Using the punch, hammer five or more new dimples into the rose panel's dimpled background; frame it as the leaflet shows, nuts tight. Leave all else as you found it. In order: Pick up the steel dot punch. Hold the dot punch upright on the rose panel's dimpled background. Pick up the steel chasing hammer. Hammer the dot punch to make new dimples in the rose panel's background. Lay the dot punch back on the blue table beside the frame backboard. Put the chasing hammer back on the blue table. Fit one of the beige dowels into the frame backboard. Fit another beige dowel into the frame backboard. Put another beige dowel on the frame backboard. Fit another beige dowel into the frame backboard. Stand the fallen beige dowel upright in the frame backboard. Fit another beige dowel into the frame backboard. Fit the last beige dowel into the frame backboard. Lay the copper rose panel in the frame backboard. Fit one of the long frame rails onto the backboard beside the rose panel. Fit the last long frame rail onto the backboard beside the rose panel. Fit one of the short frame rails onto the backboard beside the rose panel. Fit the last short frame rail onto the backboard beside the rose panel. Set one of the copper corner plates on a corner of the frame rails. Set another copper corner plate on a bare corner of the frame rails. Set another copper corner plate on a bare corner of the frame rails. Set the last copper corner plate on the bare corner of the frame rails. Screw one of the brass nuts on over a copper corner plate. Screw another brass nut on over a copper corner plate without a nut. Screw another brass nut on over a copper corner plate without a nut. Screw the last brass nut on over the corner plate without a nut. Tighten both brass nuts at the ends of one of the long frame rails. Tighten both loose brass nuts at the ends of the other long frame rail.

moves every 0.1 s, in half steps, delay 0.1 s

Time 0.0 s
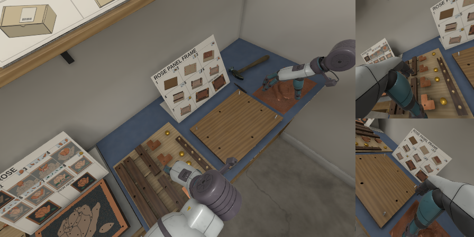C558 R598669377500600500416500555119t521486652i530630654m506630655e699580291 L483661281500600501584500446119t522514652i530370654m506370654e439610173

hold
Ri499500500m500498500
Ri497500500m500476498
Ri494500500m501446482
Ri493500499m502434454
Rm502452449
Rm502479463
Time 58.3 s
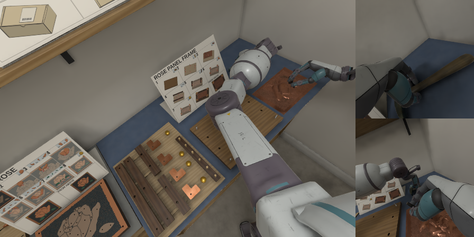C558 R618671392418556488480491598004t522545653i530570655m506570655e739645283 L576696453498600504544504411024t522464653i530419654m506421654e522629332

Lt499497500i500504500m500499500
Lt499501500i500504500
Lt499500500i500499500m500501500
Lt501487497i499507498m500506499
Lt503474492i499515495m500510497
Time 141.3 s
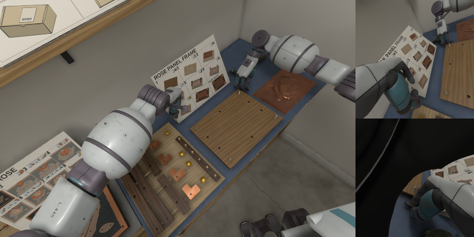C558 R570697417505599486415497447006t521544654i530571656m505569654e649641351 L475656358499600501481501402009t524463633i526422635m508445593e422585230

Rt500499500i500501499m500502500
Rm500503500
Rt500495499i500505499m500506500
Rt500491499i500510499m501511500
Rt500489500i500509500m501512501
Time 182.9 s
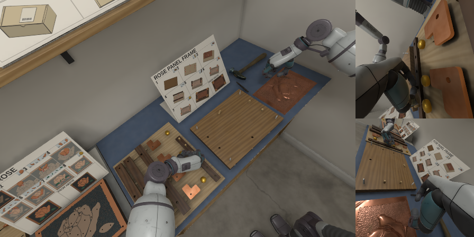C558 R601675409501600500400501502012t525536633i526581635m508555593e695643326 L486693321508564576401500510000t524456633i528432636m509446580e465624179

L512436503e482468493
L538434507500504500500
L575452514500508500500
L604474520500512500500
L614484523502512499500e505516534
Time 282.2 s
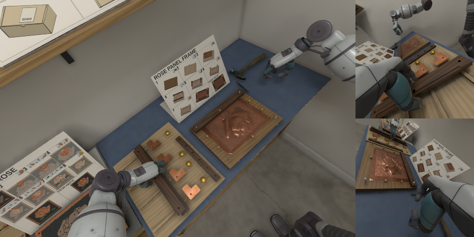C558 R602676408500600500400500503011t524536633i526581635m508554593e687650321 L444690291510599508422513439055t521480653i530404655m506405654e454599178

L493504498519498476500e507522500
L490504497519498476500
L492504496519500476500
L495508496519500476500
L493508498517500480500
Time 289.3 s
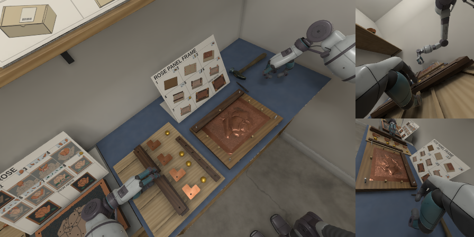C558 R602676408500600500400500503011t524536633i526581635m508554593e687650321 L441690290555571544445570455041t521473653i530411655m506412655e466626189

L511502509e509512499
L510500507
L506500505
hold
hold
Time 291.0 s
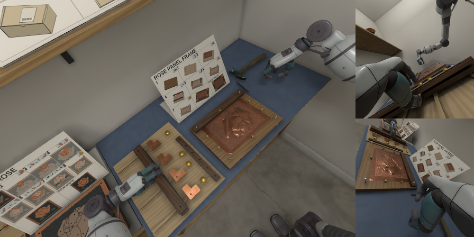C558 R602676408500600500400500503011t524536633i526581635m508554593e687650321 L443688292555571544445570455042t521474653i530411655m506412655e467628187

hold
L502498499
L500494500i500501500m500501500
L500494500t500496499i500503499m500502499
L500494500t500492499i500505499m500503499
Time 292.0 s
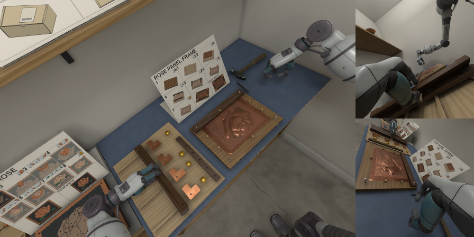C558 R602676408500600500400500503011t524536633i526581635m508554593e687650321 L444686292555571544445570455019t523458650i529422652m506417653e467627186

L501498502t500493499i500505500m500505500
Li500506499
L501500502t500493499i500506499m500505500
Lt500497500i500505499m500503500
Lt500500501i500503500
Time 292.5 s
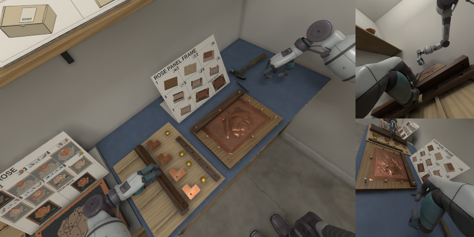C558 R602676408500600500400500503011t524536633i526581635m508554593e687650321 L444685292555571544445570455012t522455650i530423653m506422653e467627186

Lt500503501i500501500m500500501
L504498502496500508500t500504501i500500501m500499501
L506496505487500517500m500500501
L506492505482500523500m500501500
L506490505481500524500t499504501i500497500m500498500
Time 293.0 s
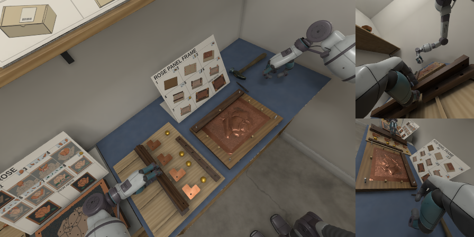C558 R601676408500600500400500503011t524536633i526581635m508554593e687650321 L445685293549578540439563451016t522459652i530423654m506422654e465623181

L509492506477500527500t499506501i500495500m500496500
L508492507477500529500e478454477
L506494505478500528500e477454482
L506494505480500527500
L506498505481500524500
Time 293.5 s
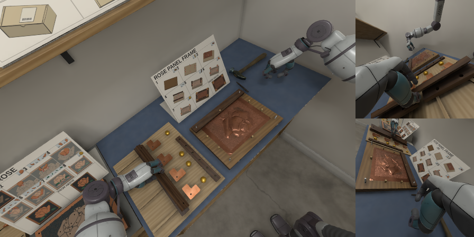C558 R602676408500600500400500503011t524536633i526581635m508554593e687650321 L446684294526594521427534441027t521466653i530419654m506419654e460612176

L506496505484500522500
L504498502489500513500
L501498502
L500500500500500500500
hold
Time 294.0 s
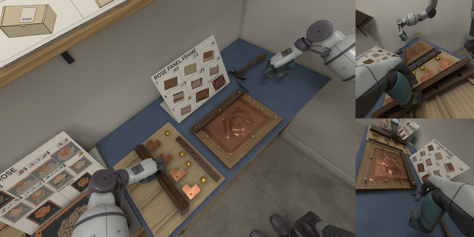C558 R602676408500600500400500503011t524536633i526581635m508554593e687650321 L446684294514598511423518438027t521466653i530419654m506418654e458609176

L500500500
L500498500504500495500
L499498498509500489500
L496498498513500483500
L495498496517500480500t501500500
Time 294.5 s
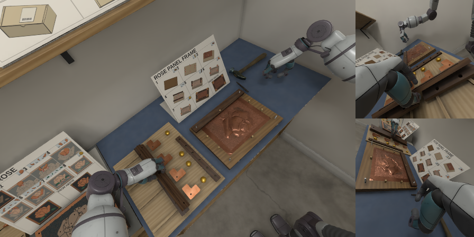C558 R602676408500600500400500503011t524536633i526581635m508554593e687650321 L446684294519597516425525439027t521466653i530419654m506418654e459611176

L495498496519500479500
L498498497516500478500
L499496498516500478500
L499498498516500478500
L499500498516500481500e511522515
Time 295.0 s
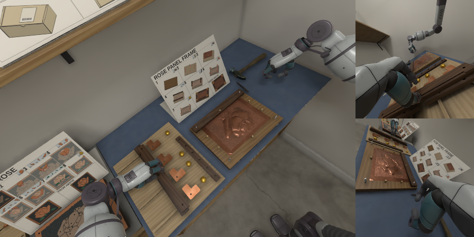C558 R602676408500600500400500503011t524536633i526581635m508554593e687650321 L446682294538587531432549445027t522466653i530419654m506418654e463619178

L499500498514500482500
L499498498511500485500
L503502500509500489500
L500498503505500494500
hold
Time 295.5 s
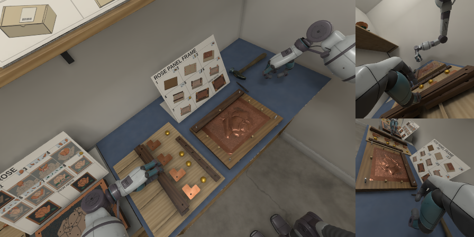C558 R601676408500600500400500503011t524536633i526581635m508554593e687650321 L446681294549577541440564452027t522466653i530419654m506418654e465623181

L501500502
hold
hold
hold
L500502500494500509500t500504500i500496500m500496500
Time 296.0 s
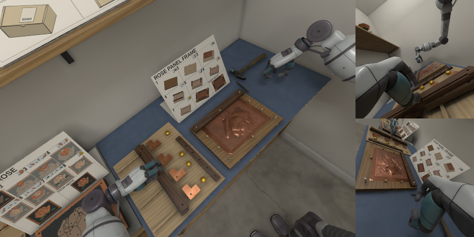C558 R602676408500600500400500503011t524536633i526581635m508554593e687650321 L447681294550577540440564452027t522466653i530419654m506418654e465623181

L501504502487500517500t500507500i500492500m500492500
L501502502483500520500t500510500i500490500m500490500
L501504502484500522500t500511500i500489500m500489500
L501504502484500522500t500509500i500492500m500492500e483468487
L501504502483500520500i500495500m500495500
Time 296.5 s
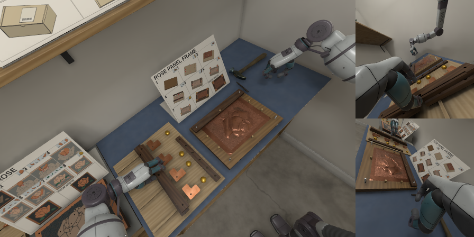C558 R602676408500600500400500503011t524536633i526581635m508554593e687650321 L446683294535589528430545444053t522479653i530405654m506405654e462617177

L501502502486500518500
L500506500489500515500
L500512500491500511500
L503520500493500508500
L501526502
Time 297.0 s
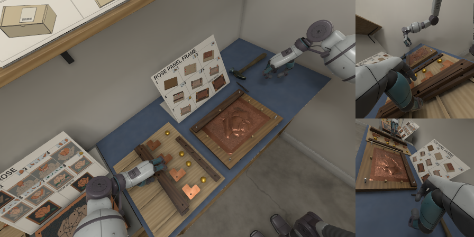C558 R602676408500600500400500503011t524536633i526581635m508554593e687650321 L446686294523596518425529440058t522481653i530403654m506403655e460613177

L500526503
L500524500
L499518498
L494510495
L490502493
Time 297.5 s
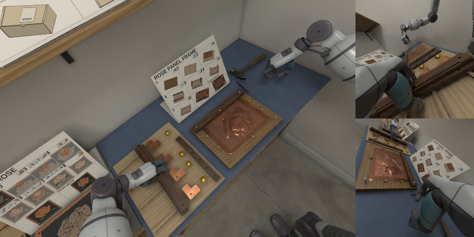C558 R602676408500600500400500503011t524536633i526581635m508554593e687650321 L445692294522596518425529440058t522481653i530403654m506403655e461616179

L487500489
L486500488
L486500488
L485500489
L486500488e496490498
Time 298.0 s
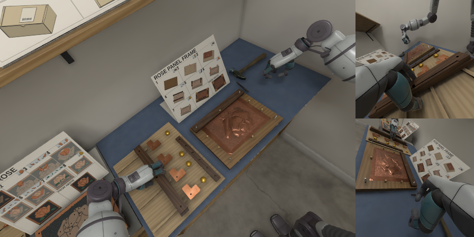C558 R602676408500600500400500503011t524536633i526581635m508554593e687650321 L442692291522596518425529440058t522481653i530403654m506403655e461615178

L487500489
L491496494505500496500
L499496498507500490500
L500494500511500485500
L496496501516500481500t500498500i500501500m500502500
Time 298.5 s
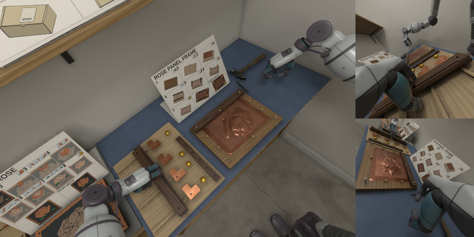C558 R602676408500600500400500503011t524536633i526581635m508554593e687650321 L440690290529593524428537442058t522481653i530403654m506403655e461616178

L493500498518500477500t500496500m500501500
L494502495518500477500t500493500i500503500m500502500
L492502493518500477500t500497500m500503500
L491504494518500477500t500497500i500505500m500505500
L492504496518500477500t500498500i500505500m500505500
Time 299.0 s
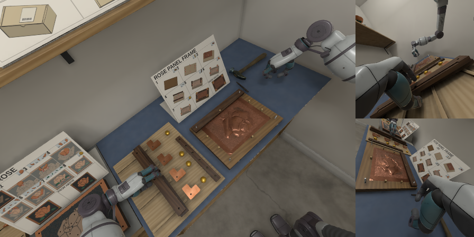C558 R602676408500600500400500503011t524536633i526581635m508554593e687650321 L439690289547579539438561450049t522476653i530406654m506407654e465624185

L493504498516500481500t500497500i500505500m500505500
L496504498509500489500t500499500i500501500m500501500
L499504498t500493499i500504499m500502499
Lt499499500i500502500m500501500
L500502500t500496500i500503500m500502500
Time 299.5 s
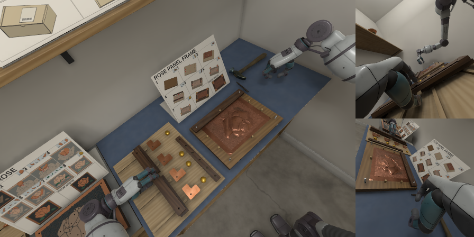C558 R602676408500600500400500503011t524536633i526581635m508554593e687650321 L438690289555571545445570455038t522470653i530412654m506411654e467628191

Lt500491498i500506499m500504499
Lt500502500i500499500m500500501
Lt500506501i500496501m500498501
L501498502m500496501
L504496502
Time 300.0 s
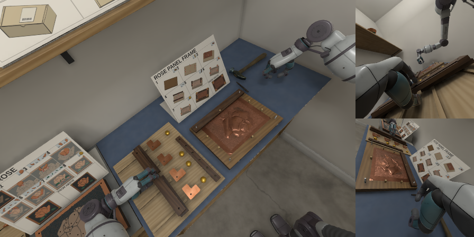C558 R602676408500600500400500503011t524536633i526581635m508554593e687650321 L438690289554571544445570455041t522472653i530411655m506411655e467628191

L509498506t500502500i500499500
L511500509e497498500
L511500509502502499500e498498501
L509500509
L510504507
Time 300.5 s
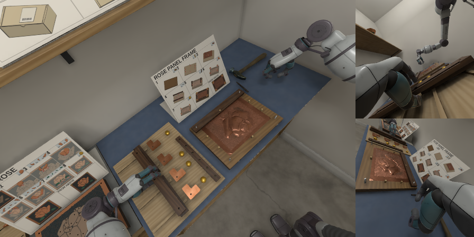C558 R602676408500600500400500503011t524536633i526581635m508554593e687650321 L441690291555571544445571456043t522473653i530410655m506410655e467628190

L508500507
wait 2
Lt500501500
Lt499502500
hold
L500496500
L501494502
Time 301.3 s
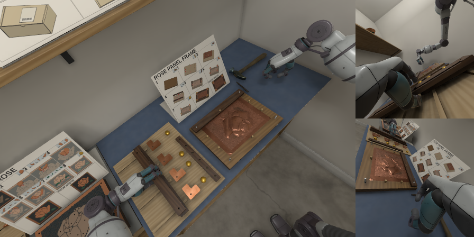C558 R602676408500600500400500503011t524536633i526581635m508554593e687650321 L442690292555571544445571456044t521474653i530410655m506410655e467628190

L501490502
L500490500
L499490498t500499500
L500490500
L501490502
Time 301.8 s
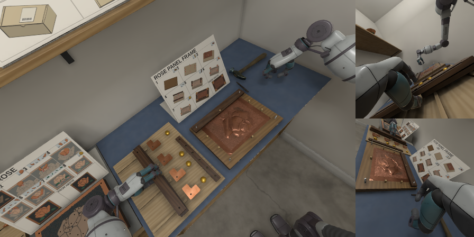C558 R602676408500600500400500503011t524536633i526581635m508554593e687650321 L442688292555571544445571456046t521476653i530410655m506410655e467627188

L502490503t500498500
L504490502
L504490502t501498500
L504490502
L504492505
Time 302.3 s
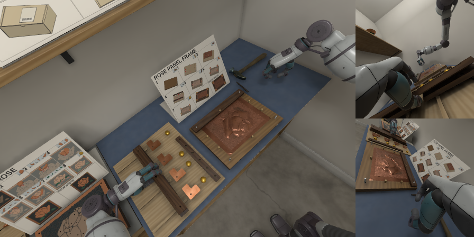C558 R602676408500600500400500503011t524536633i526581635m508554593e687650321 L443685292555571544445571456044t521475653i530410655m506410655e467627186

L504494505
L505494504
L505494504
L504494502t500499500
L504496502
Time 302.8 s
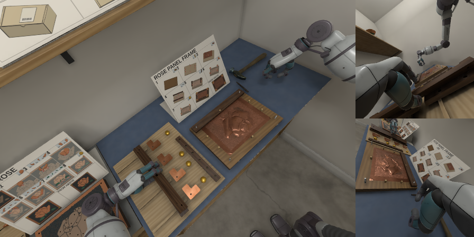C558 R602676408500600500400500503011t524536633i526581635m508554593e687650321 L444683293555571544444571456044t522474653i530410655m506410655e467626186

hold
L501500502
hold
Lt499500500
hold
